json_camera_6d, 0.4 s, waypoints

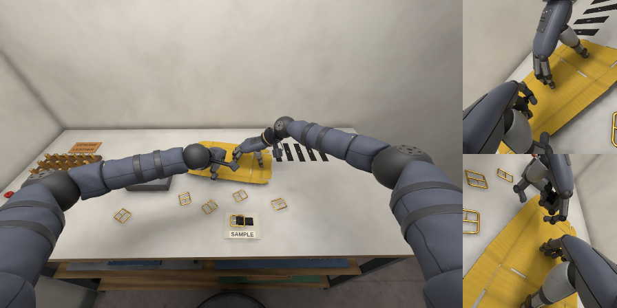R 70 38 746, -2 68 73, -98 -14 10, 93, tips 14 -8 124, 21 101 125, 4 99 125, -12 101 122, -28 97 106. L -45 60 693, 2 64 77, -31 73 -61, 34, tips 15 -13 109, 15 -80 110, 7 -43 75, -10 -40 66, -22 -39 60. Base. Head 0 46. Camera 575, 0 -70 -72
{"right": {"position": [0.070, 0.038, 0.746], "rotation": [-0.177, 0.720, -0.672, -0.984, -0.145, 0.104], "gripper": 0.093, "thumb": [0.014, -0.008, 0.124], "index": [0.021, 0.101, 0.125], "middle": [0.004, 0.099, 0.125], "ring": [-0.012, 0.101, 0.122], "little": [-0.028, 0.097, 0.106]}, "left": {"position": [-0.045, 0.060, 0.693], "rotation": [0.952, 0.221, -0.211, -0.305, 0.733, -0.607], "gripper": 0.034, "thumb": [0.015, -0.013, 0.109], "index": [0.015, -0.080, 0.110], "middle": [0.007, -0.043, 0.075], "ring": [-0.010, -0.040, 0.066], "little": [-0.022, -0.039, 0.060]}, "base": [0.000, 0.000, 0.000], "head": [0.001, 0.804]}

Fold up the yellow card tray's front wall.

{"right": {"position": [0.072, 0.059, 0.765], "rotation": [-0.175, 0.704, -0.689, -0.984, -0.108, 0.139], "gripper": 0.096, "thumb": [0.016, -0.007, 0.125], "index": [0.021, 0.101, 0.126], "middle": [0.001, 0.113, 0.125], "ring": [-0.013, 0.102, 0.122], "little": [-0.028, 0.100, 0.104]}, "left": {"position": [-0.044, 0.087, 0.716], "rotation": [0.952, 0.220, -0.214, -0.306, 0.729, -0.613], "gripper": 0.033, "thumb": [0.016, -0.014, 0.109], "index": [0.015, -0.080, 0.110], "middle": [0.006, -0.043, 0.074], "ring": [-0.010, -0.040, 0.066], "little": [-0.021, -0.039, 0.059]}, "base": [0.000, 0.000, 0.001], "head": [0.001, 0.798]}
